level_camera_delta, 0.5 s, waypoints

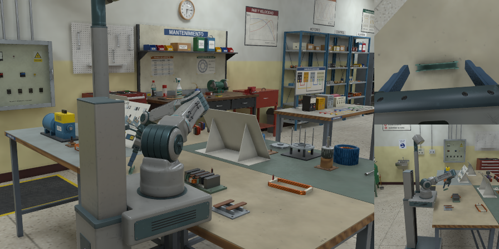R -268 497 1780, -39 92 -1, -1 0 100, 110. Base. Camera 1412, 0 17 98, 100 -1 0

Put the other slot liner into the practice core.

R497539500500500500500 B500500500
